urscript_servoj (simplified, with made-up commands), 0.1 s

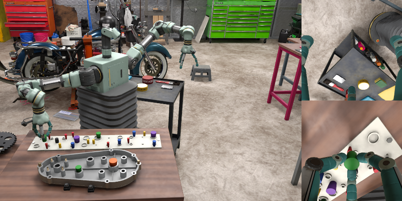R joints 99 132 -88 118 -135 124 -21, 79 -604 1084, 0 0 -100, -80 60 0, 23, tips 0 -19 147, 16 10 147, -18 10 146. L joints -17 130 21 93 -86 106 -108, 413 436 1300, 0 0 -100, 0 -100 0, 142, tips 0 82 147, 71 -41 147, -71 -41 147. Torso joints 482. Base. Camera 1284 -1331 1909, -50 75 -42, 83 56 1
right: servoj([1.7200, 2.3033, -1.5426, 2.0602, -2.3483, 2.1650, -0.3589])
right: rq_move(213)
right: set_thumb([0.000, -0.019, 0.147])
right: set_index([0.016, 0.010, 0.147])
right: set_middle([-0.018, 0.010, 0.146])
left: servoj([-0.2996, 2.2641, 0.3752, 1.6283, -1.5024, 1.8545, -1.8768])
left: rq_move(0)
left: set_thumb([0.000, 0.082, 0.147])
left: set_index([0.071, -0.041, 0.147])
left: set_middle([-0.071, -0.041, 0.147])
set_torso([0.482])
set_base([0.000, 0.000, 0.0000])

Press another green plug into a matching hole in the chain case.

right: servoj([1.6979, 2.1189, -1.5070, 1.9214, -2.3439, 2.1897, -0.4146])
right: rq_move(239)
right: set_thumb([0.000, -0.015, 0.144])
right: set_index([0.010, 0.007, 0.144])
right: set_middle([-0.013, 0.007, 0.144])
left: servoj([-0.3000, 2.2632, 0.3752, 1.6294, -1.5027, 1.8536, -1.8757])
set_base([0.000, 0.000, 0.0001])
